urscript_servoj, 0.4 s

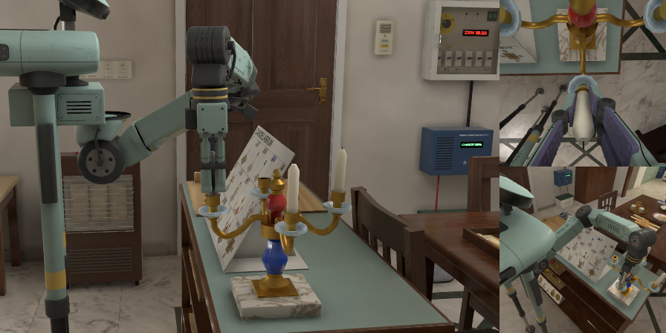R joints 12 119 72 97 60 103 -109, 399 -422 247, 3 0 -100, -13 -99 0, 17. Torso joints 617. Base. Camera 151 -1523 515, 27 94 -21, 96 -27 2
servoj([0.2109, 2.0692, 1.2519, 1.6899, 1.0543, 1.7986, -1.9033])
rq_move(220)
set_torso([0.617])
set_base([0.000, 0.000, 0.0000])

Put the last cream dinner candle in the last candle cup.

rq_move(179)
set_base([0.000, 0.000, -0.0003])
